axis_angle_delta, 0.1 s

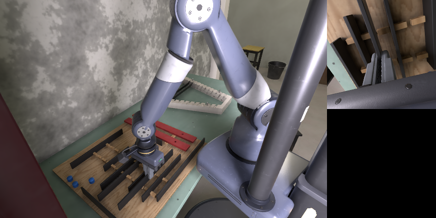R 238 320 54, -1 0 -100, 96 29 -1, 5. Base. Camera -171 535 615, 70 -49 -53, -59 -81 -3

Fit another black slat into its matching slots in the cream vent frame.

position: 0.3 -0.4 3.4; rotation: 0.06 -1.00 -0.01 0.2; gripper: 0.0
